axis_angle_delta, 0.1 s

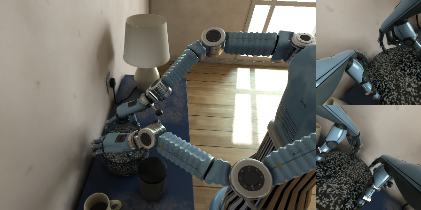R 721 -41 102, -2 6 -100, 99 17 0, 73, tips 16 23 126, 16 155 128, 7 69 81, -9 63 71, -21 60 62. L 730 86 104, -1 -7 -100, -98 21 0, 108, tips 17 -23 126, 25 -155 127, 7 -155 127, -11 -156 122, -28 -155 103. Camera 543 591 776, 4 -77 -64, -100 -7 2

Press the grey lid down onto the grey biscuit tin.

right position: 0.0 0.0 -0.8; rotation: 0.62 -0.77 -0.15 0.1; gripper: 7.3; thumb: 0.0 0.0 0.0; index: 0.0 -0.1 0.0; middle: 0.0 0.0 -0.1; ring: 0.0 0.0 0.0; little: 0.1 0.0 0.0
left position: 0.0 0.0 -0.8; rotation: 0.72 -0.66 0.23 0.1; thumb: 0.1 0.0 0.0; index: 0.0 0.0 0.0; middle: 0.0 0.0 0.0; ring: 0.0 0.0 0.0; little: 0.0 0.0 0.0
